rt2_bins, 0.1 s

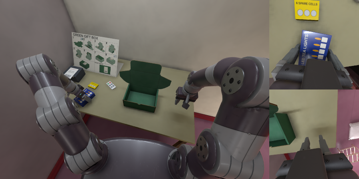R 374 -226 143, 8 -1 -100, -14 -99 0, 34. L 428 418 25, 21 -12 -97, -47 -88 1, 94. Base. Head 6 53. Camera 16 8 711, 60 6 -80, 10 -100 0

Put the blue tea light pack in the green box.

0 128 128 128 128 128 128 162 129 128 128 128 128 128 11 128 128 128 128 128
